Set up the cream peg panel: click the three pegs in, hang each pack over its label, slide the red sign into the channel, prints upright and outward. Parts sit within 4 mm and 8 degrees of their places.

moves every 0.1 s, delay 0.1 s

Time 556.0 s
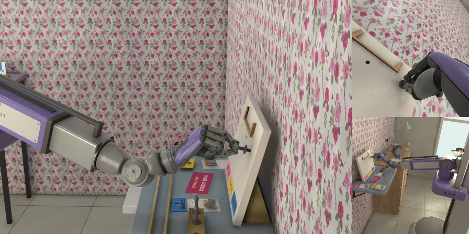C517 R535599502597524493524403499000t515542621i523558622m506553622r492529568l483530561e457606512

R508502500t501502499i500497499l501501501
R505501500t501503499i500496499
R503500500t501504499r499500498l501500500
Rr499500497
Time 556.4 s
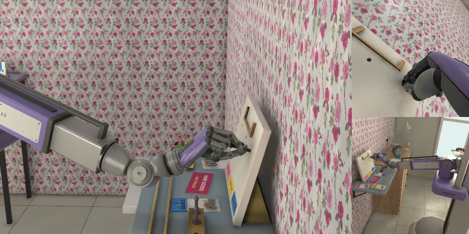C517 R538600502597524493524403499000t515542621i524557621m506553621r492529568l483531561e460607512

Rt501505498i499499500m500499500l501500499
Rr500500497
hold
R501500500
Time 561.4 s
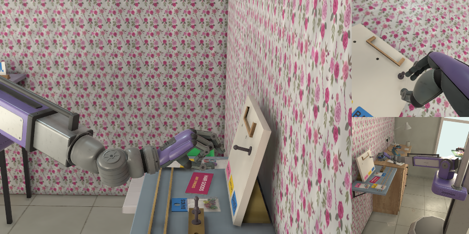C517 R523603497585550515549414512028t515526622i523569623m507569623r491532578l482532570e447596496

R493507491499496518500
R493507491499497519500
R494507491499498519500
R494507492498500518500
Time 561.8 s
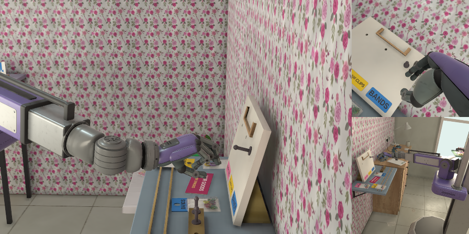C517 R519607493568571520569430517028t515526622i523569623m507569623r491532578l482532570e447587490

R494506493498502518500
R495507493498503518500
R495507493497504518500
R495507494497505518500
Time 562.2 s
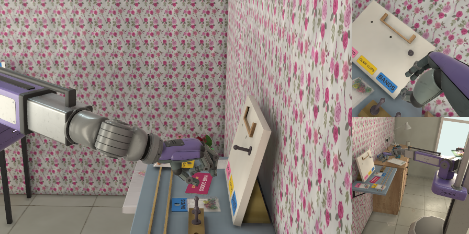C517 R516611490547587516585451517028t515526622i523569623m507569623r491532578l482532570e450579488

R495507494497507517500
R496508494496508517500
R496508494495508516500
R497508495495509515500
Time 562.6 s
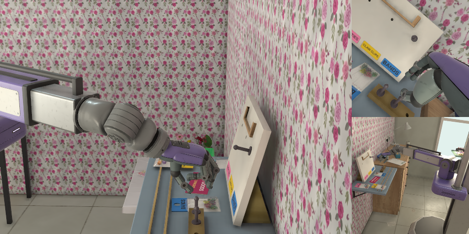C517 R514615487524597509596475510028t515526622i523569623m507569623r491532578l482532570e455573490

R497508495494510513500
R498507497495508511500
R498505498496506508500
R499502499
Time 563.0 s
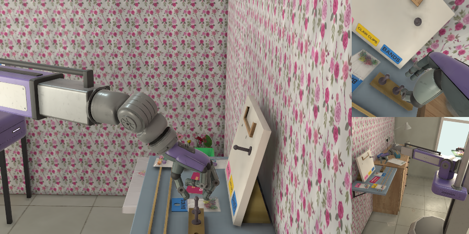C517 R512619484505600500600495498028t515526622i523569623m507569623r491532578l482532570e460570494

R499500500499501501500
hold
hold
R499503499500500501500t500503500i500495500m500497500
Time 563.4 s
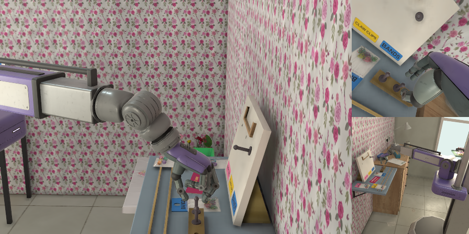C517 R512620484501600497600499495028t515526622i523569623m507569623r491532578l482532570e462570495

R500508499501500501500t500504500i500494500m500495500
R500511499502500501500i500494499
R499512499t500504500m500496500
R499511500501500500500t500502500i500497500m500499500
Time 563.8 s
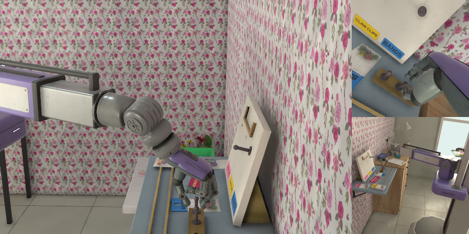C517 R512624484500600499600500495019t515530622i523563623m507565623r491532578l482532570e462572495

R500507500t501513496i499493499m499494498r500499497l501500498
R500502500t499501500i501500500m500499500r500499500l500500501
R499500500t500507498i500499500m500496499r500499499l501500500
Rt499495502i501504501m500502501r500500501l500500502
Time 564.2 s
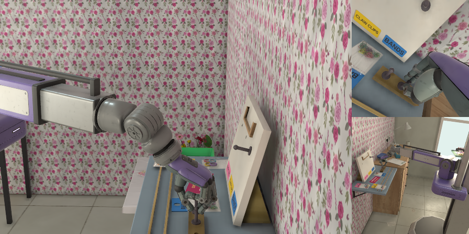C517 R512627484500600500600500495009t516536620i523560622m506561622r491531578l482532569e463575494

hold
Rt500497502i500499500m500501501
Rt500503501i500495499m500496501
Rt500505500m500495500
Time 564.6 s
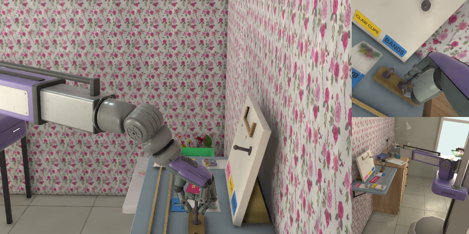C517 R512627484500600500600500495013t515533622i524561623m506562623r491531578l482532570e462575494

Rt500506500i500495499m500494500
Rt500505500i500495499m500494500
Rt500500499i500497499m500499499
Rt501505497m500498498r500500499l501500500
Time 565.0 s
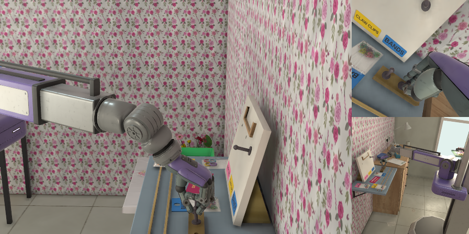C517 R512627484500600500600500495004t515537623i524555621m506556624r491531578l482532570e462575494

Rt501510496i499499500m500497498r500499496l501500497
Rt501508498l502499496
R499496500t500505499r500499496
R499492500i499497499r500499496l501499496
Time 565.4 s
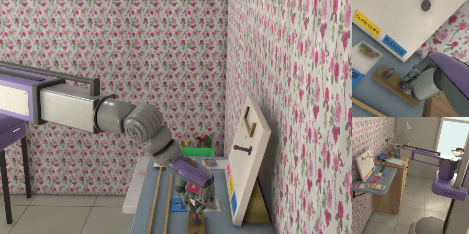C517 R512627484500600500600500495001t516540621i524556621m507556623r492530575l483531567e462575494

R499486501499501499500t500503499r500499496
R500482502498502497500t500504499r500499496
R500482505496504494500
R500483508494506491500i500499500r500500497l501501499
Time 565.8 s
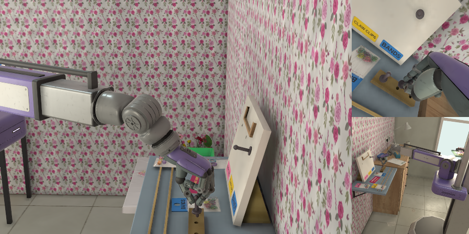C517 R512621484503600498600497493000t515540622i523554621m506556623r492529572l483530563e462571496

R500486511493507488500t500505498m500497499r500500497
R501488514492507486500r500500497l501501499
R501489516492507485500t500506498i500497499m499495498r500500497l500500499
R502490517493506484500r500500496
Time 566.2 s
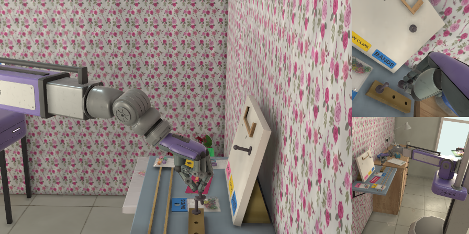C517 R513615489520597486596478484000t516541621i524555621m507556623r492529570l483531562e455571506

R502491517494505483500i499497499l501500499
R502491518494504483500t500506497r500500497l501500499
R502491518495503483500r500500497l501500499
R503492518495501482500
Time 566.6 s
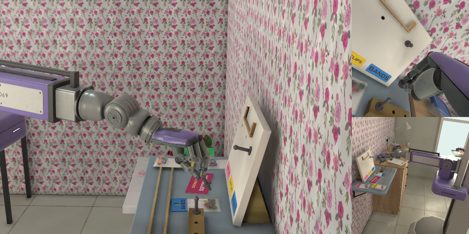C517 R515610496542588475586453481000t516541621i523554621m506555623r492529567l483531560e447576519

R503492517496500483500
R502494513497501485500
R503494513498499486500
R504493517498497485500
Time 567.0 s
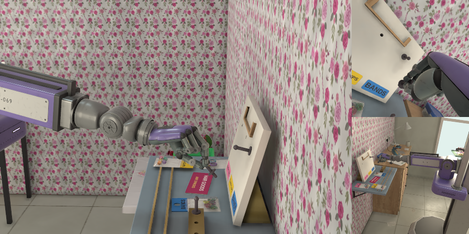C517 R517607503561574471572433483000t516541621i523554621m506555623r492529566l483531559e442584526

R505493518498495483500
R505494518498494482500
R505494517499493482500
R504494516499492483500
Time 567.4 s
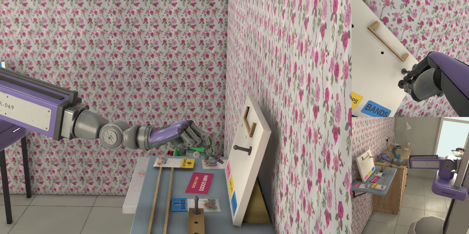C517 R520604511579555474554417489000t516541621i523554621m506555623r492529566l483531559e441591530

R505494515499492483500
R506494516500491484500
R508494518500491486500
R512493521500491489500t499506498r499500498
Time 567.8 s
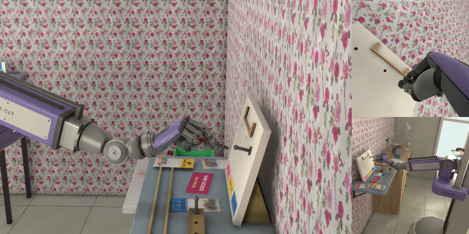C517 R523600518593534485534406496000t516541621i523554621m506555623r492529566l483531559e443600531

R515492522500492492500
R514493518500494495500
R510495512
R505497505500499499500
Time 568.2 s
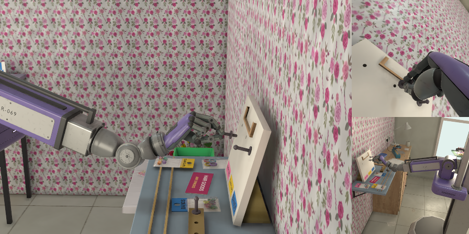C517 R529597527597525494525403498000t515541621i523554621m506555623r492529566l483531559e450604533

hold
R499499500500499500500
hold
hold
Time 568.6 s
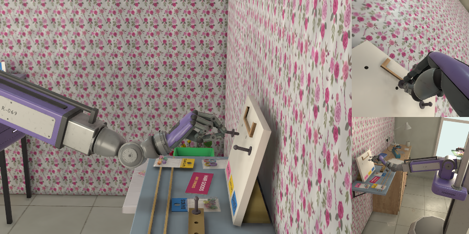C517 R530597528597524495524403499000t515541621i523554621m506555623r492529566l483531559e451604534

hold
hold
R499499499
R499499498
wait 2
R501500501499503501500
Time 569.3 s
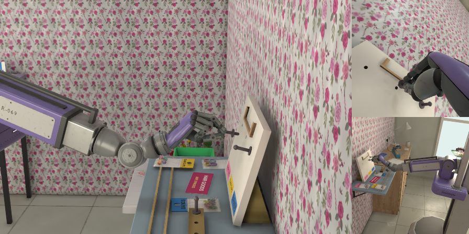C517 R530597528597524495524403499000t515541621i523554621m506555623r492529566l483531559e451604533

R503500502499505503500
R505500503498508504500
R506500502498509505500
R508501502498508504500
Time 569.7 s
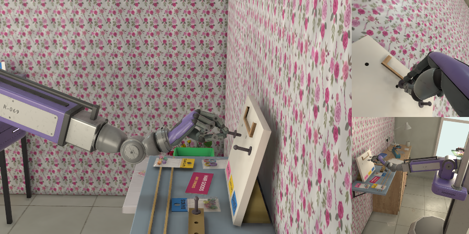C517 R531597529595528486528404499000t515541621i523554621m506555623r492529566l483531559e452602537

R509502502499505503500
R510502500
R509501499
R510502499t501505498
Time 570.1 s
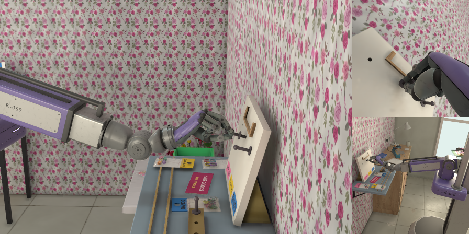C517 R535598529593532480532405498000t514542621i523554621m506553622r492529566l483531559e455601540

R511502499
R511503498
R511503498
R513504498
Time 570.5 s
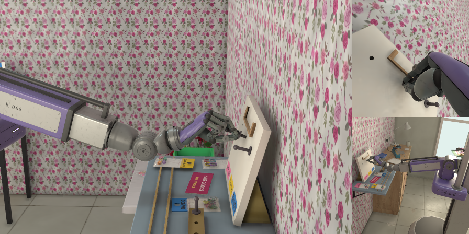C517 R538599529593531480532405498000t514542620i523552620m505550620r492529566l483531559e459602540

R517506497
R520507496
R503502499
R503503499
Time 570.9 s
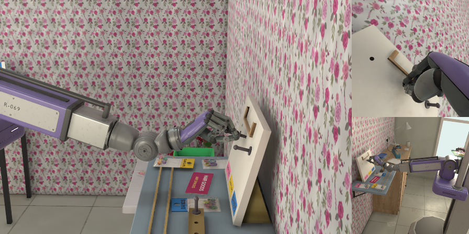C517 R539599529593531480532405498000t513540620i522550619m505548619r492529566l483531559e460603540

hold
hold
hold
R505501498
R504501498
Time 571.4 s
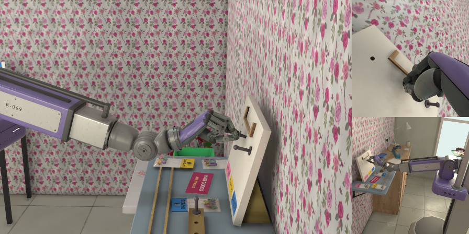C517 R539599529593532480532405498000t514541621i523551620m505549620r492529566l483531559e459602541

R503501499
R502501499
R501501499
hold
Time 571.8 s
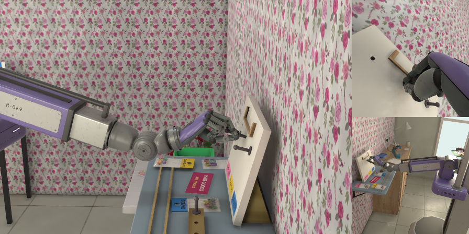C517 R538599529593532480532405498000t514542621i523552620m505550620r492529566l483531559e459602541

R500500499
R500499498500498499500
R499499496501495499500
R499500494502491498500
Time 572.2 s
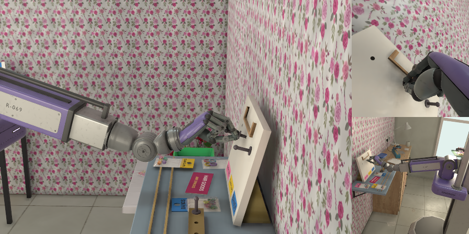C517 R538599529593531482531405498000t514542620i523553620m505550620r492529566l483531559e459603540

R499500494503489498500t501504499
R500500494503491499500t501503499i500498499
R503500497502495499500t501504499
R503500498
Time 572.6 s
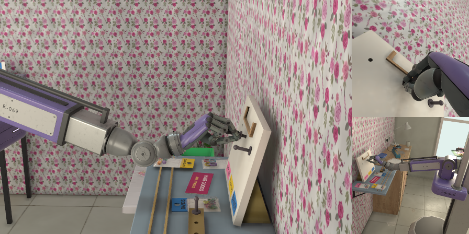C517 R539599528595530495530405499000t515543620i524553621m505551621r492529566l483531559e459604533

R502500499500499500500i499498500
R502500499
hold
Rt501505498
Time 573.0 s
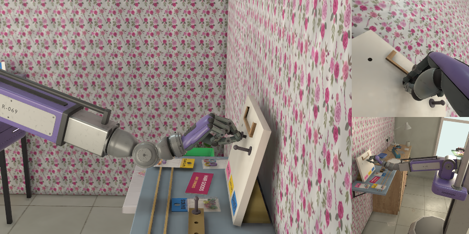C517 R539600527595530496530404499000t515543621i523553621m505551621r492529566l483531559e460604532

R501500500
hold
R502500500
R504501500
R507502499
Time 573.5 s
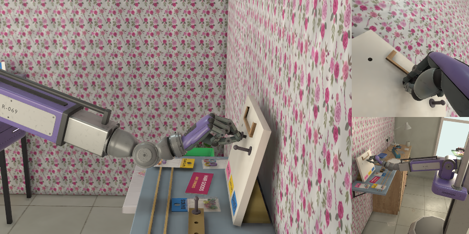C517 R539600527595530496530404499000t515543621i523553621m505551621r492529566l483531559e460604532

R510503499
R511503499
R514504499
R514504499
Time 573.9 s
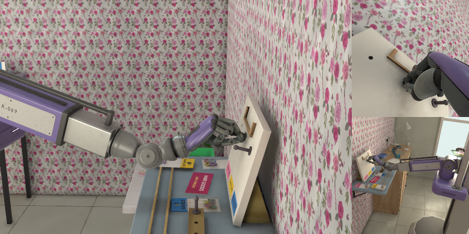C517 R542600527596529497529404499000t515542621i523552620m505549620r492529566l483531559e462605531

R514505498
hold
R514506498
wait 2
R512505498
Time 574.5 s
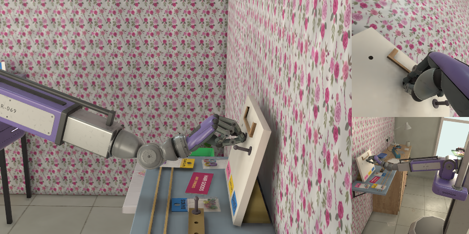C517 R542600528596529496529404499000t514541621i523551620m505549619r492529566l483531559e464605532

R510504498
R506502499500500500500
R502501499
R500499499
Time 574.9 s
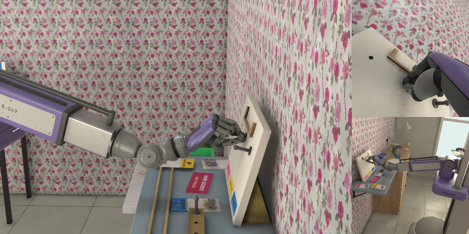C517 R542600528596529496529404499000t515542621i523552620m505549620r492529566l483531559e463605532

R499498499
R499498499500500499500
hold
hold
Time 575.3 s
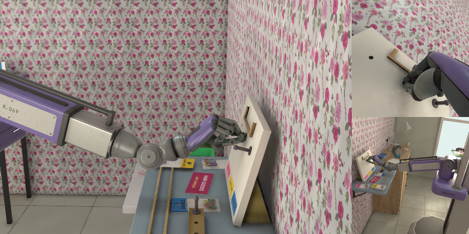C517 R542600528596529496529404499000t515542621i523553621m505550620r492529566l483531559e462605532

Rt501504499m500500501
Rt500501500i500499500m500500501r500500499l501500500
Rt500499500i500501500m500501500r500500501l500500501
Rr499500500l500500501
Rm500502500r500500499l500500501
Rt500499500i500502501m500502500r500500499l501500500
Rt500497499i500504501m500505500l501500500
Rt500492500i500511502m500511501r500500503l500500502
Rt500489500i500516502m501518502r500501507l500501505
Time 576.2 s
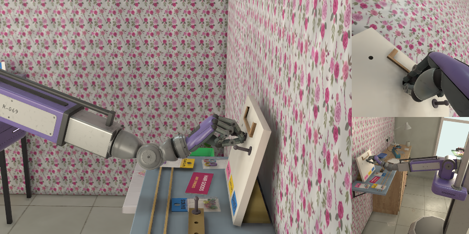C517 R542600527596528496528404499000t515539621i523554621m505551620r492529567l483531559e462605532

Rt500488501i500516501m501522502
Ri500508500m501512502r499501506l500501507
Ri500502499m500503501r499501505l500501506
Rl500501506
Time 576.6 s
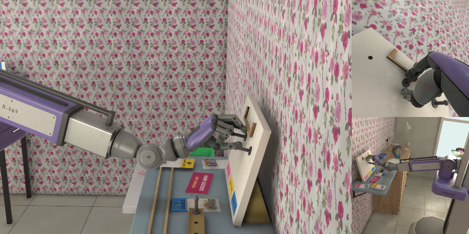C517 R542600527596528496528404499028t515527621i523569624m506570621r492530574l482531564e462605532

Rm500501501r500501502l500501502
R499499499l500500502
R495498500m501501501l500500502
R489496500i501501500
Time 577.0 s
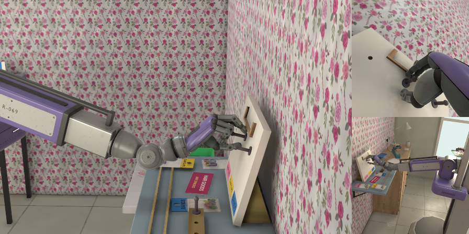C517 R542600527596528496528404499029t514525622i523569623m506569622r491531578l482532569e462605531

R481495500500500501500
R475494500500501502500i500499500
R475495498500504506500
R478497494500506509500
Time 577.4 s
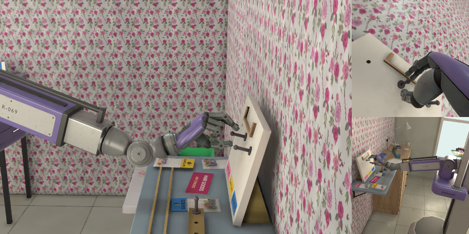C517 R534598527595530496530405499030t514525622i524570623m507570623r491531578l482532570e455603532

R483501490500508512500
R487504488500509515500
R489505487500509516500
R490506485500508517500
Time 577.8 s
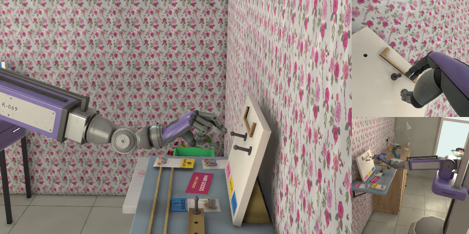C517 R527599523588546486546411495030t514525622i524569623m507570623r491531578l482532570e446595534

R491506484500507517500
R491506483500506517500
R492505484501506514500
R494504489501503511500
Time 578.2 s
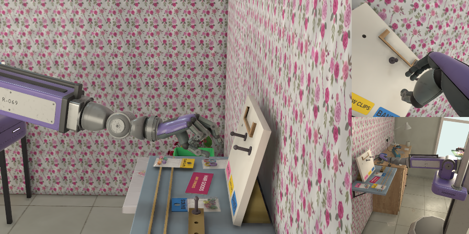C517 R523603517572566477565425489029t514525622i524569623m507570623r491531578l482532570e444586534

R496503494501500509500
R496504492501500509500
R494506486502500512500
R493508483503501516500
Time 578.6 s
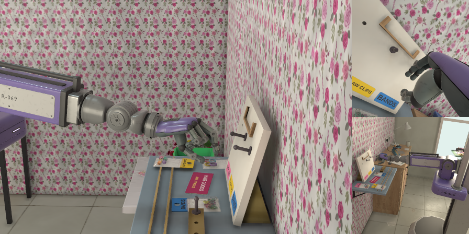C517 R520606513560576476576436486029t514525622i524569623m507570623r491531578l482532570e444582532

R493508482504500518500
R493509482504499518500
R493509482505498517500
R493510483506496517500
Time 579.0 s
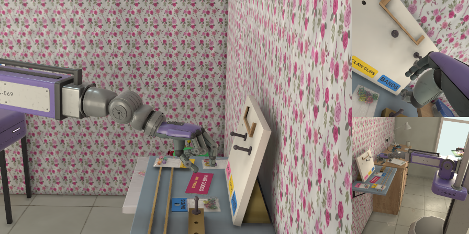C517 R517611506539590480589458484029t514525622i524569623m507570623r491531578l482532570e448575525

R494510484506495517500
R495510485506494516500
R496511486507494515500
R497510488507494513500
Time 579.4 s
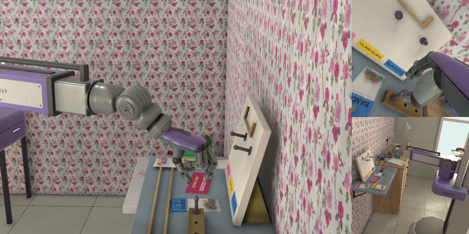C517 R514616499516598490598482488029t514525622i524569623m507570623r491531578l482532570e455571514

R497508491505495510500
R498505495504496506500
R499502498502498503500
hold
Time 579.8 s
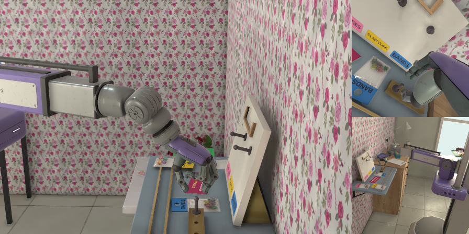C517 R513620496502600499600498495029t514525622i524569623m507570623r491531578l482532570e461570505

hold
R499503500t501501500i500501500m499497499
R499507501t501504500i500498500m499494499
R499511501501500501500m500495500
